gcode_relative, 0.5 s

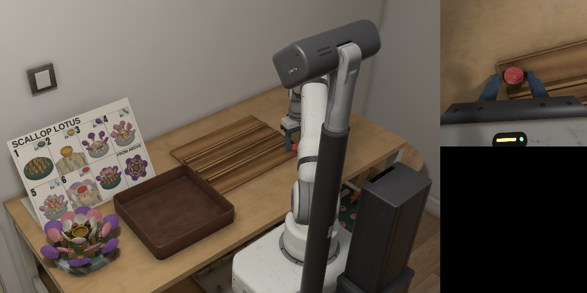R 498 -410 30, -1 0 -100, 19 98 0, 52. Base. Camera -575 844 1205, 62 -52 -59, -64 -77 0

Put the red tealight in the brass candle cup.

G91 G1 X-0.1 Y-0.2 Z-2.0 A0.1 B0.1 C-0.5 S32.1
